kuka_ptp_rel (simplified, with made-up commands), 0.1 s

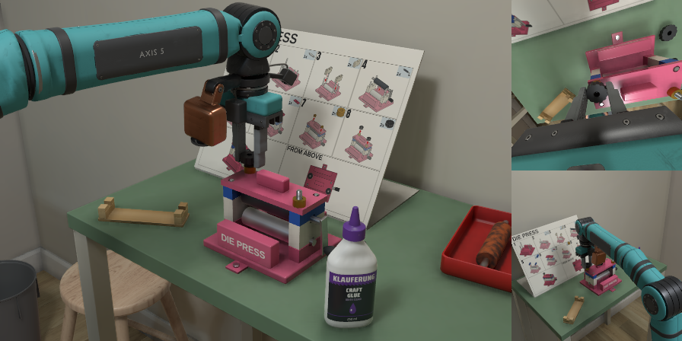R joints 28 7 83 0 90 167, 651 -311 143, 0 0 -100, -26 -97 0, 34. Camera -274 -767 578, 82 40 -41, 43 -90 -1

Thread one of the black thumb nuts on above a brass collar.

PTP_REL {A1 0.00, A2 0.01, A3 0.04, A4 0.03, A5 -0.02, A6 0.05}
GRIP(49.5)
